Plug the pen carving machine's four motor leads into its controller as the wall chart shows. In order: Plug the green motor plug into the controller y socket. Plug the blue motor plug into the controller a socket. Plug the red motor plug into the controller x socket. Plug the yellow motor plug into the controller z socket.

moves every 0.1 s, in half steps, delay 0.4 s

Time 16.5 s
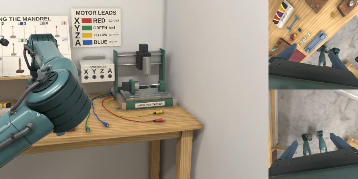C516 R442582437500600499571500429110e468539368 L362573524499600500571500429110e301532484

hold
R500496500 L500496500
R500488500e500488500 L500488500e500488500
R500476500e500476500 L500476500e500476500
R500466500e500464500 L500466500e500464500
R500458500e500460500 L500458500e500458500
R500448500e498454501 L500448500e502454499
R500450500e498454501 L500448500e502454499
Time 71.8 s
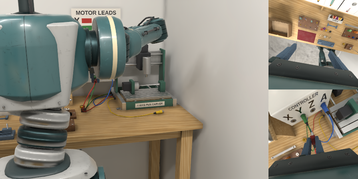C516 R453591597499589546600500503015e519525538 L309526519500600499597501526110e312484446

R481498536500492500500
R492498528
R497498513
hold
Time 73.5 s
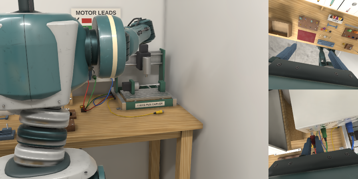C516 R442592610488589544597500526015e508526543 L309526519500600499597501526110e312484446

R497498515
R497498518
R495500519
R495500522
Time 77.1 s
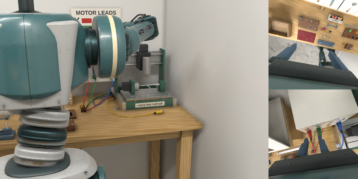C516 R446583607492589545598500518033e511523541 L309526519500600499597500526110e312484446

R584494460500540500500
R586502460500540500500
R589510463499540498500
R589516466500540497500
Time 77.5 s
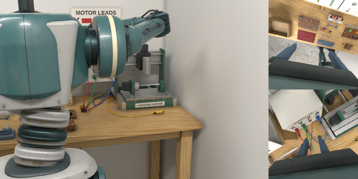C516 R461577598504588546600500491033e522519536 L309526519500600499596500526110e312484446

R587524467502540499500
R588530469500540500500e540512464
R587538470500540500500e533512468
R582544474502540499500
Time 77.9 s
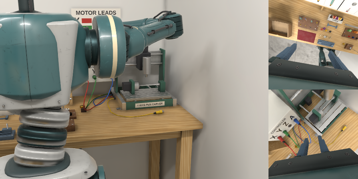C516 R480577590518588544592500462033e532520528 L309526519500600499597500526110e312484446

R578552478500540497500
R574556480499540498500
R570560484500540500500
R564562486502538499500
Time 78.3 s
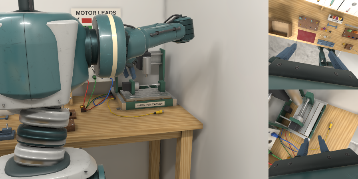C516 R498584583530588537577500436033e541522521 L309526519500600499596500526110e312483446

R555568488502538499500
R548570492502538499500
R539566497500528500500
R528560500500516500500
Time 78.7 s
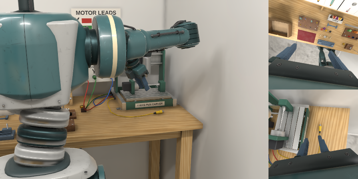C516 R514596579541587527555500416033e545527517 L309526519500600499597500526110e312484446

R520550502500508500500
R513538503
R504520502
R501506502
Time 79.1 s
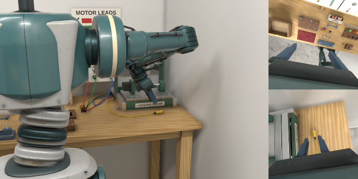C516 R524611578546587517534500406033e544531518 L309526519500600499597500526110e312484446

R500500500
hold
hold
R501504502
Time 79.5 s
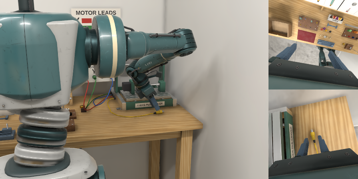C516 R526618578547587516532500405033e543534519 L309526519500600499597501526110e312484446

R503506503500498500500
R504508502500496497500
R504508502e497494505
R504510502
R504508502
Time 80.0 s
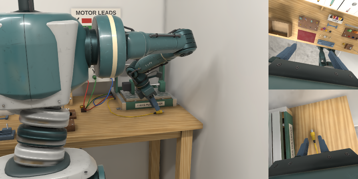C516 R526618578547587516532500405033e543534519 L309526519500600499597501526110e312484446

R506510501
R506510501
R505510503
R505510503
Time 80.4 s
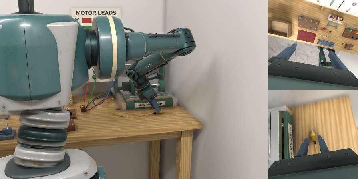C516 R527620579548586517534500406033e542534520 L309526519500600499597500526110e312484446

R506510501
R506510501
R507510502
R505510503
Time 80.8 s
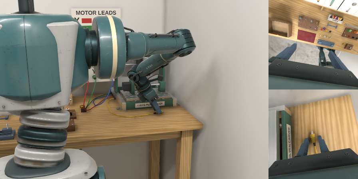C516 R528622579547586517534500406033e542534521 L309526519500600499597500526110e312484446

R506510501
R500500500
hold
hold
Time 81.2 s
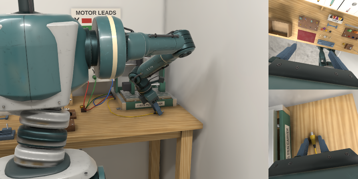C516 R529624580548586517534500406033e541535521 L309526519500600499597500526110e312484446

hold
hold
hold
R500500500500500500467
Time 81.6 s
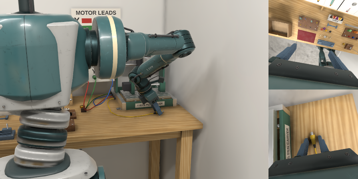C516 R529624580548586516534499406033e541535521 L309526519500600499597501526110e312484446

hold
hold
hold
hold
hold
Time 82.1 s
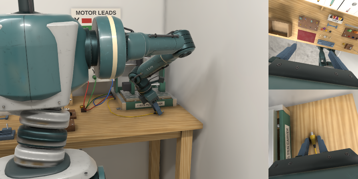C516 R529624580548586517534500406024e541535521 L309526519500600499596500526110e312484446

R498486501
R498462501
R491434505501492502500
R482412510498480501500
R473404514498470501500
